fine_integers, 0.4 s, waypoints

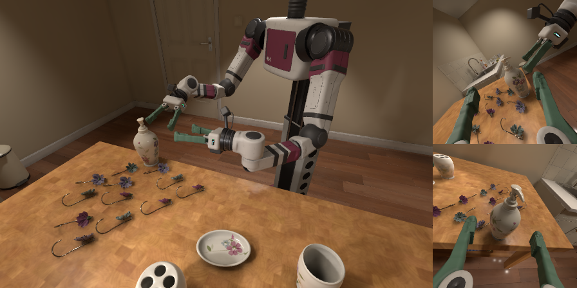R 618 16 137, 73 53 -43, 59 -81 0, 100. L 551 179 167, 74 -67 1, -64 -71 -28, 100. Camera 662 745 500, -29 -78 -56, -93 37 -4
61849,1589,13663,-22887,-7426,-14524,10000,55111,17902,16727,17534,-9849,19847,10000

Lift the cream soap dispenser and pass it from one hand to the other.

68053,5803,10335,-22802,-7435,-14516,10000,55127,17896,16818,17531,-9846,19867,10000
